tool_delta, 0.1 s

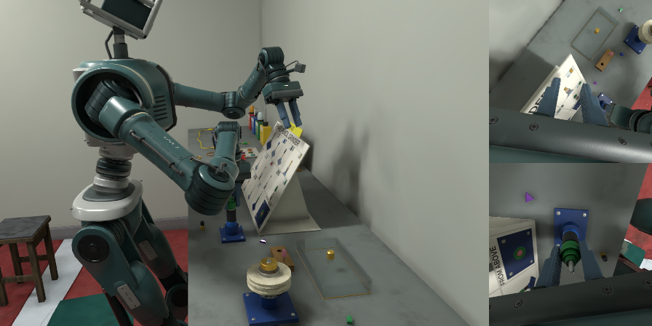R -51 416 1020, -1 100 0, -91 -1 -42, 27. L 134 199 1085, 26 88 -40, -84 0 -55, 30. Base. Camera 1320, -1 28 96, 100 3 0

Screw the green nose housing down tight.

R501499500500501504473 L500500500 B500500500
